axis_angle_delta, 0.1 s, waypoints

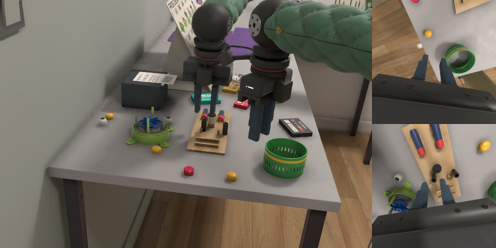R 762 -35 69, 0 0 -100, -95 31 0, 27. L 676 174 117, 0 0 -100, -69 -72 0, 27. Camera 862 858 474, -6 -89 -45, -100 4 4

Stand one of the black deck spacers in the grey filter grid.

right position: 0.0 0.0 -1.1; rotation: -0.14 0.15 0.98 0.1
left position: 0.0 -0.1 0.1; rotation: 0.37 -0.46 0.81 0.5
